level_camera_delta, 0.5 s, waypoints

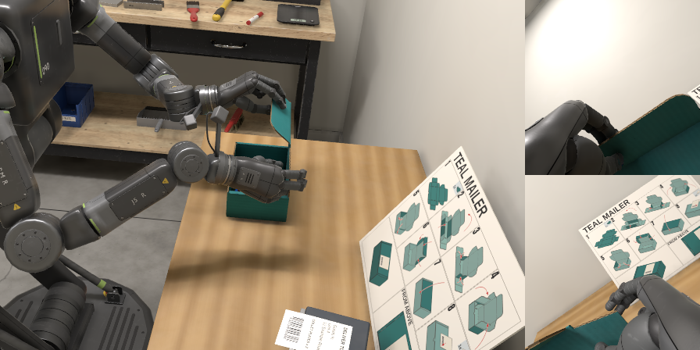R 104 631 950, 59 37 72, 77 0 -63, 42, tips 15 19 124, 24 75 125, 6 75 125, -10 40 67, -22 39 60. L 82 567 1113, 92 40 -1, -40 92 -2, 2, tips 14 -37 124, 23 -54 125, 5 -54 125, -10 -43 56, -22 -42 51. Base. Camera 1637, 4 56 83, 100 -8 0

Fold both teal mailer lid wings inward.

R500500499500500500501t500500500i500500500m500500500r500500500l500500500 L466477529483505516532t501517501i500481501m501481501r500502506l501502504
